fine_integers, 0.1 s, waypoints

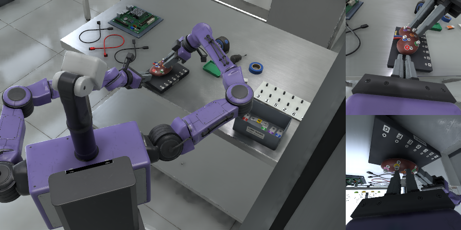R 517 -400 877, 26 57 -78, -94 34 -6, 18. L 498 -305 840, 40 -77 -50, -89 -46 0, 8. Camera -596 -8 1913, 61 -24 -76, -32 -95 4
51740,-40000,87670,-14614,20473,4498,1831,49767,-30489,84008,20069,-12133,11626,848

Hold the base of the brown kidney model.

51795,-40039,87653,-14744,20548,4373,1439,49820,-30502,83755,20221,-12057,11622,924
